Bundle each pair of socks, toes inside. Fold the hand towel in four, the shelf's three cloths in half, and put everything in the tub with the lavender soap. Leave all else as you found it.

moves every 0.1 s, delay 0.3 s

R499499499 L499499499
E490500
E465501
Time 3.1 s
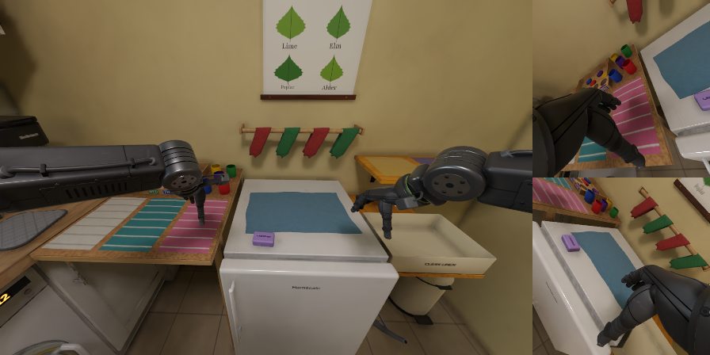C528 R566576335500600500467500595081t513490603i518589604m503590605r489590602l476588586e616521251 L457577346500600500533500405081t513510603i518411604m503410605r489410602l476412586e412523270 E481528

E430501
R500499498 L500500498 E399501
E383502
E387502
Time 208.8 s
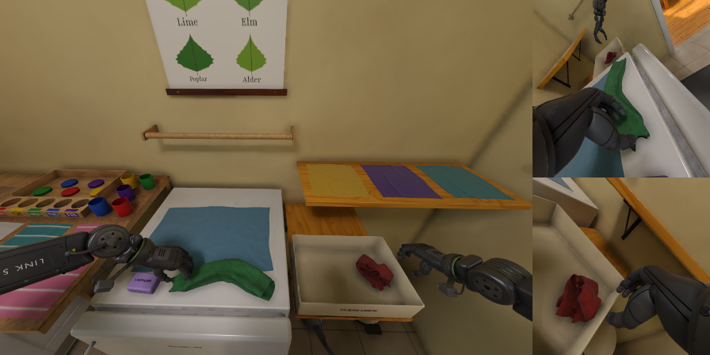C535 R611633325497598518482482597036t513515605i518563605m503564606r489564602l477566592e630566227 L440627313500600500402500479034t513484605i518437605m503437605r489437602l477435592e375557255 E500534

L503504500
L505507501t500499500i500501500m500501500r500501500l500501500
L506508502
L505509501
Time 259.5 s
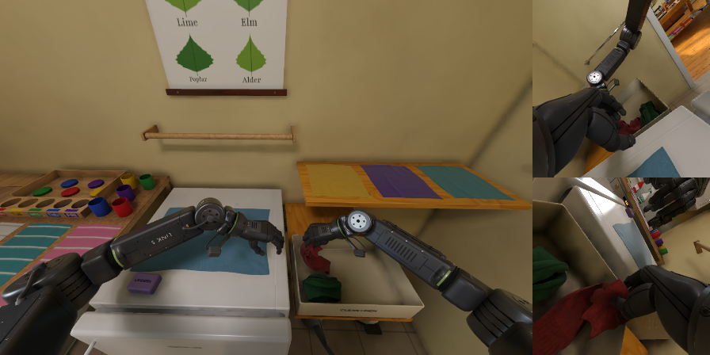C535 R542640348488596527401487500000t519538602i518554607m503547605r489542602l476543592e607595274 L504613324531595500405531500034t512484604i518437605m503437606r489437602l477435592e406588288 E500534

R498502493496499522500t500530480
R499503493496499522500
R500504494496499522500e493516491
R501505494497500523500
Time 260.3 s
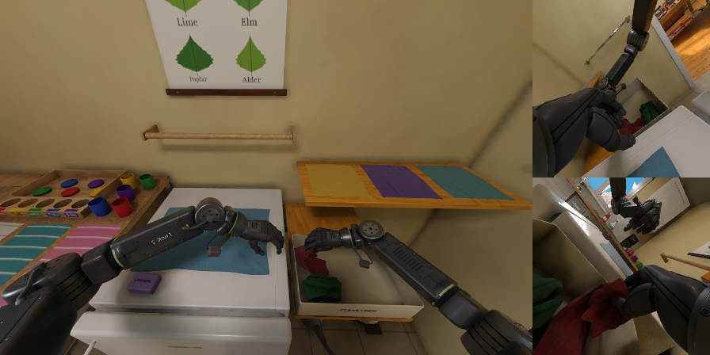C535 R541641344449584519415448501000t519539601i519555607m503547605r489542602l476543592e604602269 L504613324531595500405531500034t512484604i518437605m503437606r489437602l477435592e406588288 E500534

R506508496498500514500i497470487
R510507497t500529481
R514506498498500504500i497469486
R516505498498500500500i497468486r500499500l500499500
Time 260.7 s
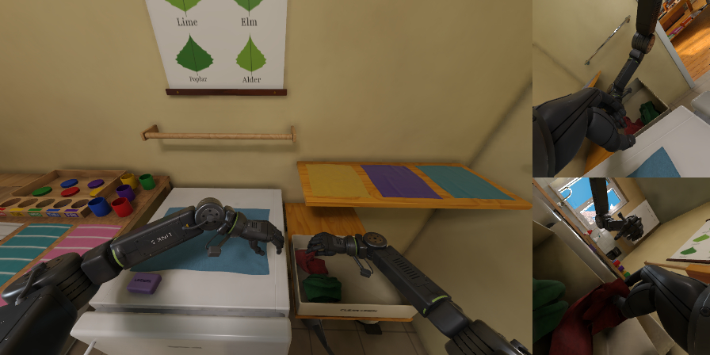C535 R542644342431570516429429503000t519540601i519556607m502542603r489542602l476543592e599609267 L504613324531595500405531500034t512484604i518437605m503437606r489437602l477435592e406588288 E500534

R516505498498500498500i497467486
R516506498498500496500t500528480
R515506498498500494500
R514507497498500493500m502493496l501499500
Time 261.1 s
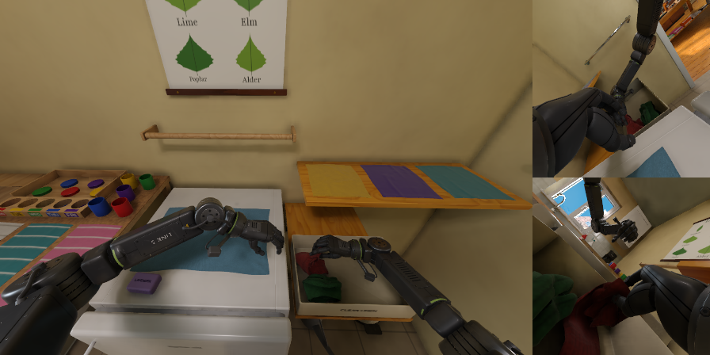C535 R547646342427567515433426505000t519541601i518557607m502541603r489541602l476543592e597610268 L504613324531595500405531500034t512484604i518437605m503437606r489437602l477435592e406588288 E500534

R514507497498501492500
R513508497498501490500e510491499
R512508498498501488500t500529480r500499500e511490499
R511509498498501487500e511490500
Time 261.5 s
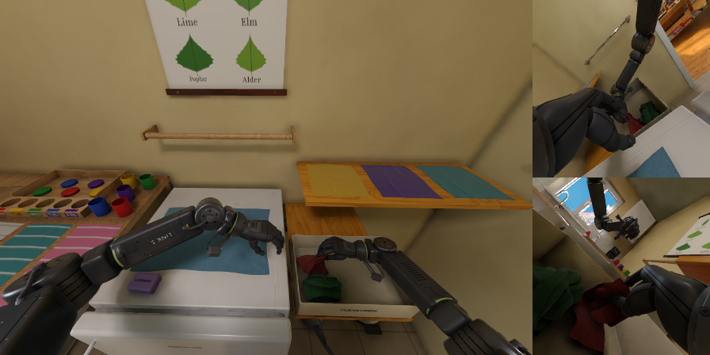C535 R552649341432572513428430506000t519541601i518557608m502541603r489540602l477542592e599609268 L504613324531595500405531500034t512484604i518437605m503437606r489437602l477435592e406588288 E500534

R510508498498500488500
R508506498499500491500
Rt500529479i498466485
hold
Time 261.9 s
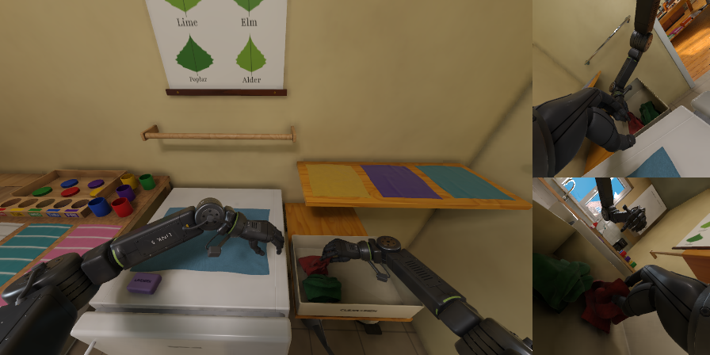C535 R557653341443581512419442509000t519541601i518557608m502541603r489539602l477541592e603605267 L504613324531595500405531500034t512484604i518437605m503437606r489437602l477435592e406588288 E500534

hold
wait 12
R500502499500500502500
R501505499501500503500
R501505499501500503500
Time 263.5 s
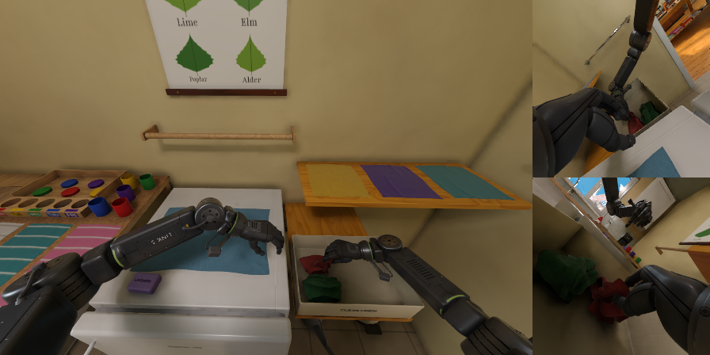C535 R558654340446584511417445509000t519541601i518557607m502541603r489539602l477541592e604605267 L504613324531595500405531500034t512484604i518437605m503437606r489437602l477435592e406588288 E500534

hold
hold
hold
Rt500529480i499469487
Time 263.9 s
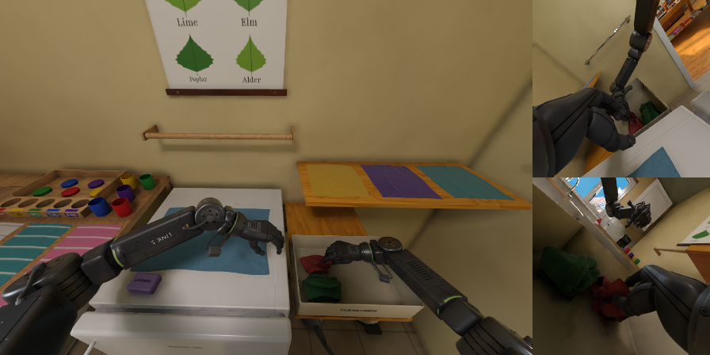C535 R559655340444582512418443508000t519541601i518557607m502541603r489539602l477541592e603606268 L504613324531595500405531500034t512484604i518437605m503437606r489437602l477435592e406588288 E500534

Rt499521487i499472489m502497498r500503500l499503500
Rt496503498i500484495m501503501r500507500l499506500
Rt494489503i500492498m500509502r500508500l499510500
Rt494487503i500493498m501509502r501507500l500508500
Rt493488502i500493497m501509501r500506500
Rt495492501i500495498m502505501r500504500l501503500
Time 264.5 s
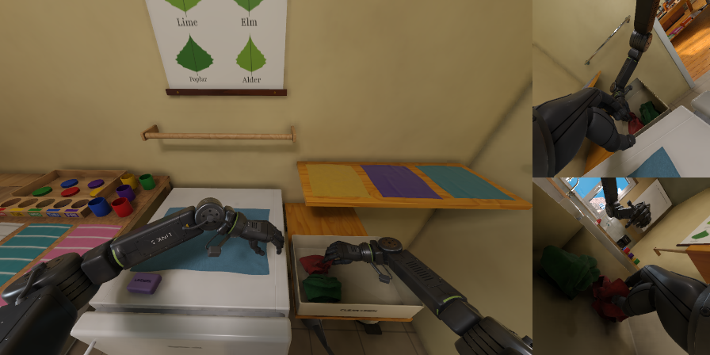C535 R559655340444582512418443508000t519540602i517557607m503542603r489542602l477544592e602606268 L504613324531595500405531500034t512484604i518437605m503437606r489437602l477435592e406588288 E500534

hold
Rt498495500i500502499m500503500r500504500l500504500
Rt499495500i500505500r500505500l500505500
Rt500497499i500506500
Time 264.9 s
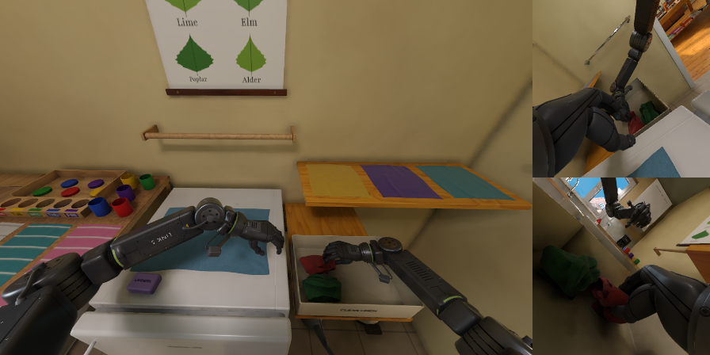C535 R559655340444582512418443508013t512526605i518550605m504552605r489550602l477552592e602606268 L504613324531595500405531500034t512484604i518437605m503437606r489437602l477435592e406588288 E500534

Rt502501500i500504501
Rt503501500i500504501m500503500r500503500l500503500
Rt502498500i500505501m500505500r500505500l500505500
Rt501498500
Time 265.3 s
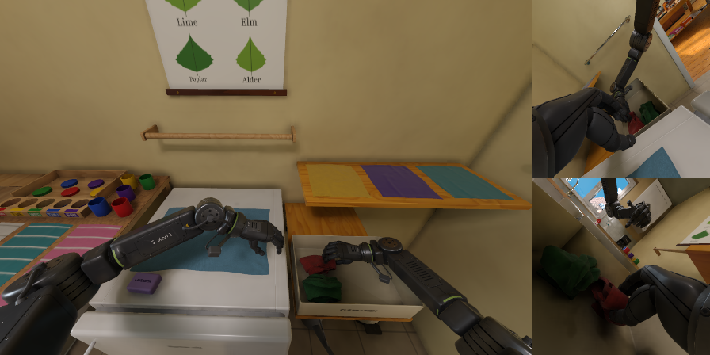C535 R559655340444582512418443508021t510520605i518553604m504555605r489555602l477557592e602606268 L504613324531595500405531500034t512484604i518437605m503437606r489437602l477435592e406588288 E500534

hold
hold
hold
hold
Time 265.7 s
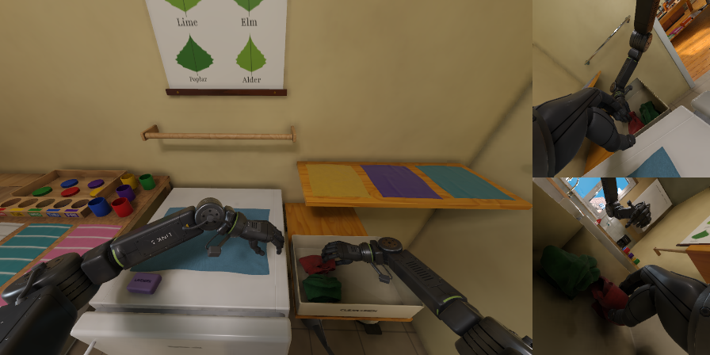C535 R559655340444582512418443508026t512520605i518559606m504559605r489559602l477561592e602606268 L504613324531595500405531500034t512484604i518437605m503437606r489437602l477435592e406588288 E500534

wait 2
R503497499t500499500i500501500
R508495499m500501500r500501500l500501500
R512492499
R513489498500501500500t500498500i500501500m500502500r500501500l500502500
R513485497499504497500t500498500i500502500r500502500
R514480497498507493500
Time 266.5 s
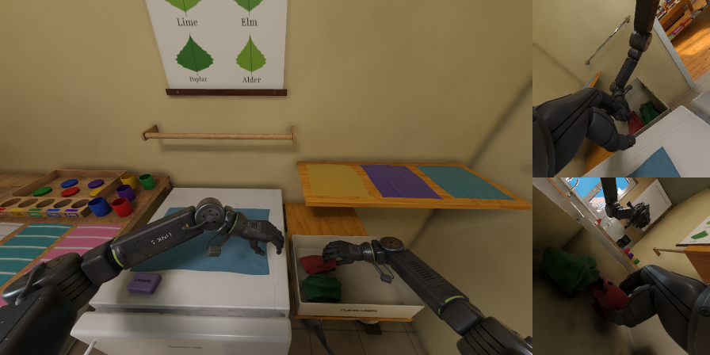C535 R560654340444582512418443509029t512519605i518560606m504560605r489561602l477562592e603605267 L504613324531595500405531500034t512484604i518437605m503437606r489437602l477435592e406588289 E500534

R514474496497510489500t500497500i500503500m500502500r500503500l500503500
R515468496497512488500t500498500i500502500r500501500l500502500
R515462495497513487500t500496500i500503500m500504500r500503500l500503500
R515460495497513488500m500503500e530463481
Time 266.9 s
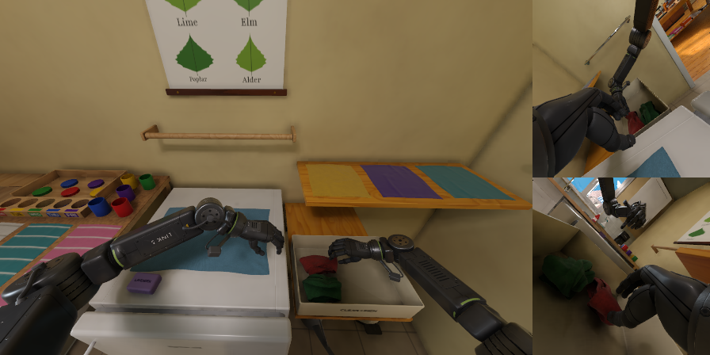C535 R565649340448585514416447513032t512517605i518562606m504562605r489563602l477564592e607603265 L504613324531595500405531500034t512484604i518437605m503437606r489437602l477435592e406588288 E500534

R510469496498509491500
hold
hold
hold
